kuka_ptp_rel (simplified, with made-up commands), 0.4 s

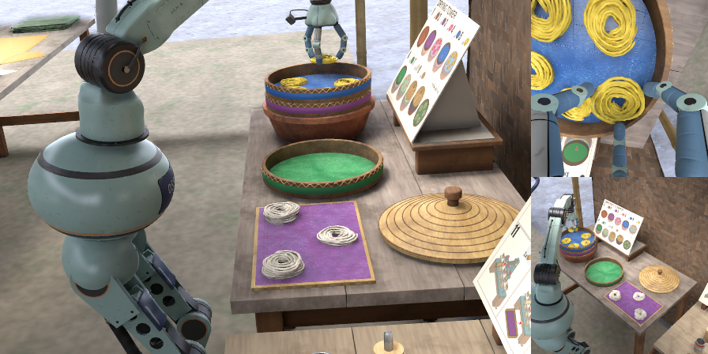R joints -44 51 50 -5 74 -27, 472 459 204, 0 0 -100, 31 95 0, 73, tips 0 -45 146, 38 21 146, -39 22 146. Torso joints 287. Base. Camera 387 -1579 690, -5 92 -38, 100 2 -8

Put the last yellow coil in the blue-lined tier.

PTP_REL {A1 0.26, A2 1.93, A3 1.96, A4 -0.09, A5 -3.92, A6 0.10}
GRIP(57.2)
